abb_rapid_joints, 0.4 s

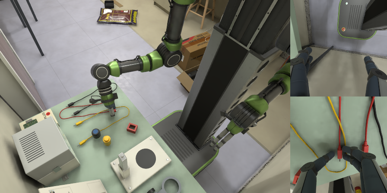R joints 12 -6 104 39 -95 105, 416 -225 18, -10 1 -100, -35 -94 3, 19, tips 0 -18 146, 12 18 146, -12 17 147. L joints 1 -58 141 0 -111 -1, 92 221 67, 20 0 -98, -98 0 -20, 126, tips 0 75 145, 12 -74 147, -12 -74 147. Torso joints 630. Base. Camera 624 283 873, -38 -46 -81, -81 59 4
T_ROB_R: MoveAbsJ [12.2,-6.2,103.5,39.0,-94.8,104.7], vmax, fine, tool0;
T_ROB_R: g_MoveTo 18.7;
T_ROB_R: Set_thumb [0.0,-18.5,145.5];
T_ROB_R: Set_index [11.5,17.6,146.3];
T_ROB_R: Set_middle [-11.5,17.2,146.8];
T_ROB_L: MoveAbsJ [0.9,-57.8,140.6,-0.2,-111.4,-0.9], vmax, fine, tool0;
T_ROB_L: g_MoveTo 126.1;
T_ROB_L: Set_thumb [0.0,75.2,145.4];
T_ROB_L: Set_index [11.5,-74.1,146.5];
T_ROB_L: Set_middle [-11.5,-74.1,146.5];
Set_torso [630.1];
Set_base [0.0,0.0,0.0];

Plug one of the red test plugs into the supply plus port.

T_ROB_R: MoveAbsJ [12.4,-6.1,103.0,39.2,-94.6,104.4], vmax, fine, tool0;
T_ROB_R: g_MoveTo 7.2;
T_ROB_R: Set_thumb [0.0,-10.6,145.5];
T_ROB_R: Set_index [11.5,17.7,146.4];
T_ROB_R: Set_middle [-11.5,8.2,146.9];
T_ROB_L: MoveAbsJ [0.8,-57.7,140.7,-0.2,-111.5,-0.8], vmax, fine, tool0;
Set_base [0.0,0.1,0.0];
